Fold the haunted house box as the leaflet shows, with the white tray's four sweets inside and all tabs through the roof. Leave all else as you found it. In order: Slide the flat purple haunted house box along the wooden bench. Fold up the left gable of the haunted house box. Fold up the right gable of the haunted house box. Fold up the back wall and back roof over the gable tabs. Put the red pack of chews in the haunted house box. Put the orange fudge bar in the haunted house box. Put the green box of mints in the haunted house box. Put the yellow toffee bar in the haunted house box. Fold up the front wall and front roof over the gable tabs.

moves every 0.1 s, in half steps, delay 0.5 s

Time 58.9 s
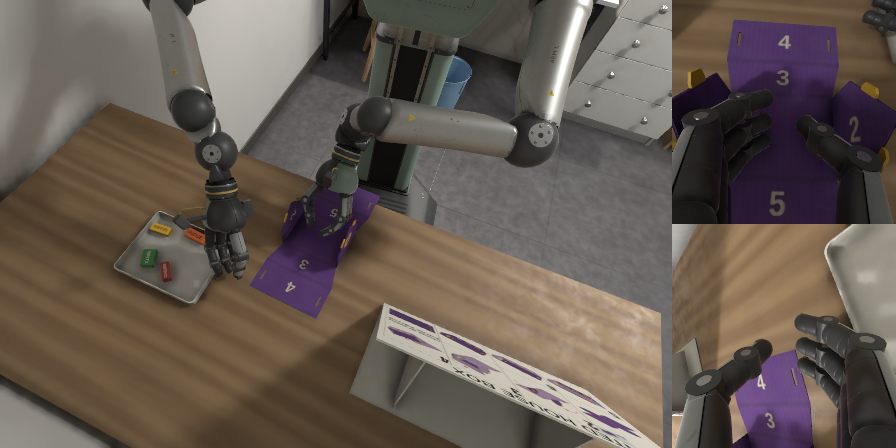C560 R453683324509574433436556553020t500480645i523518647m500518646r477519647e417611442 L496684350469571436410500544021t500520645i523482647m500481647r477481647e590630368

R506524498 L503516501t500495500i500506500m500506500r500505500
R504518502 L501516502t500495500i500506500m500506500r500505500
R501512502 L502516503t500495500i500506500m500506500r500505500
R504510502 L502516503t500495500i500506500m500506500r500506500
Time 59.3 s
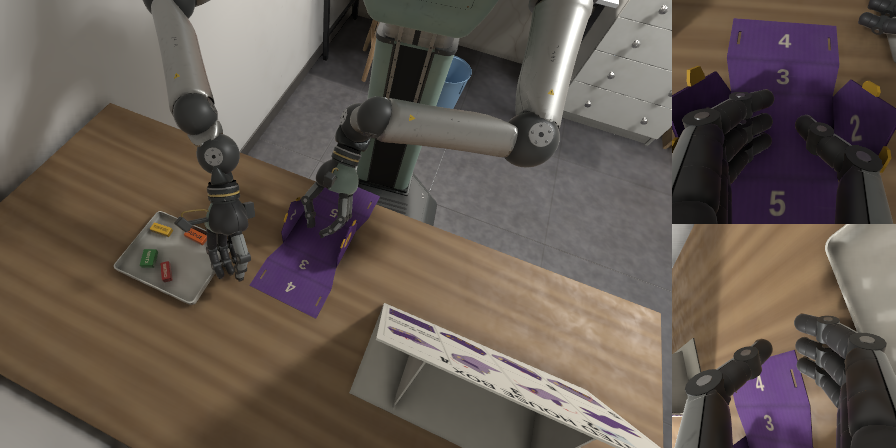C560 R455686324509574433436555553020t500480645i523518647m500518646r477519647e418612441 L496685350469570436410500544018t500519645i523483647m500483647r477483647e591630368

L503516501t500495500i500505500m500505500r500506500
Rr500506502 Lt500495500
R503508501r500506503
Rr500507503 Lt500492496i500504498m500506497r500503499
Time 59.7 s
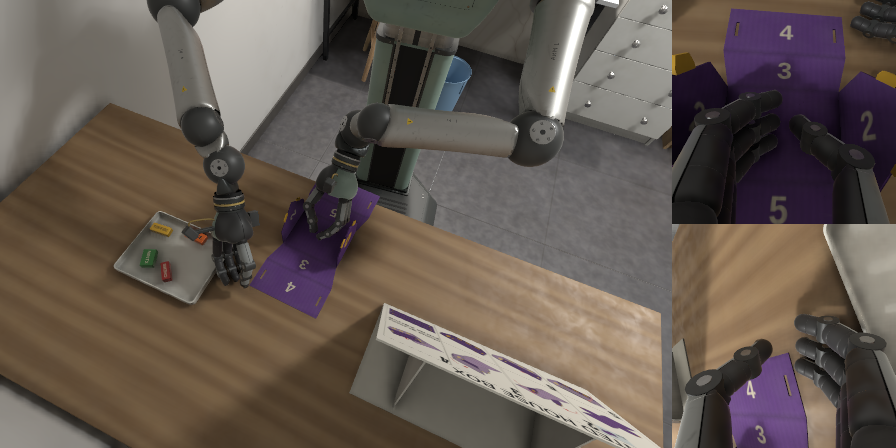C560 R455691323508573433436556553020t500480645i523518647m500518646r477516645e420615439 L496689350469570436410500544006t500513645i523490647m500490647r477489647e590627367

Rr500508504 Lt500496498i500502499m500504498r500501500
R504506499r500510504
R511504495r500511504 L498510504
R517504493r500512504 L499508506
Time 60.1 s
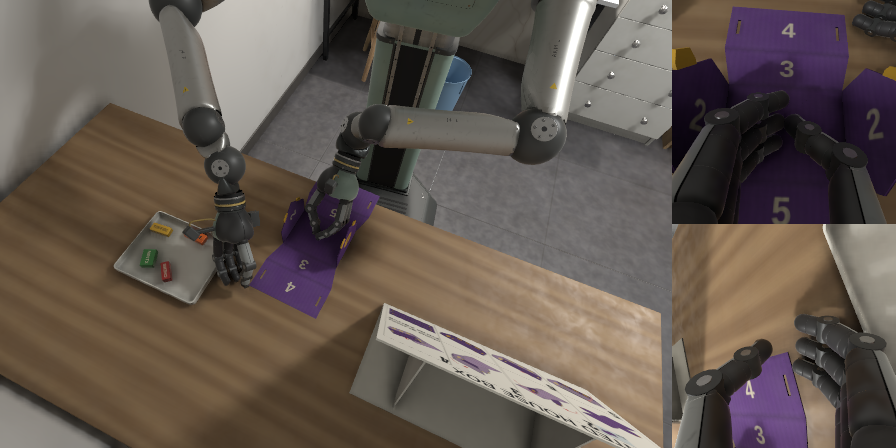C560 R456691323508573433436556553020t500480645i523518647m500518646r477514645e420615439 L497690350469570435410501543000t500509646i523495647m500494648r477493646e590626366

R523502492r500512504
R523500492r500512503
R517496496r500511503
R512490499 L499508503r500503500
R508486502
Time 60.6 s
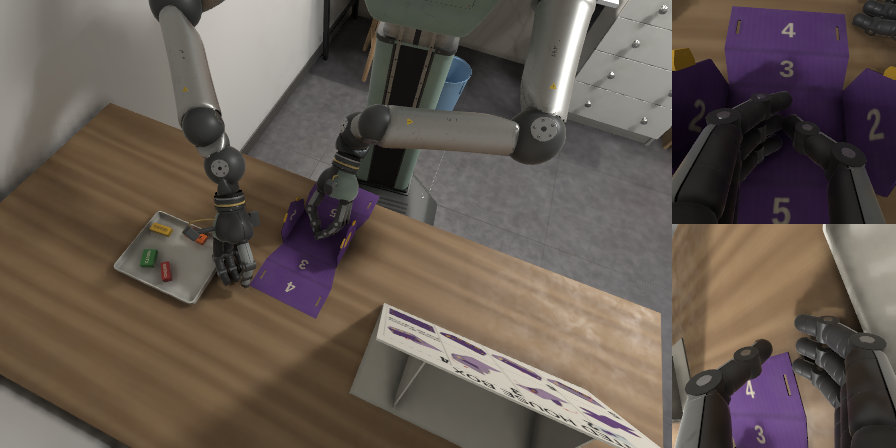C560 R456691322508574433436556553020t500480645i523518647m500518646r477515646e420616439 L496690350469570436410501544000t500507645i523498646m500493648r477492646e590626366

R501482502r500502500
R484490508r500497499 Lt500498499
R474504515r500493498
R482516512r500493498
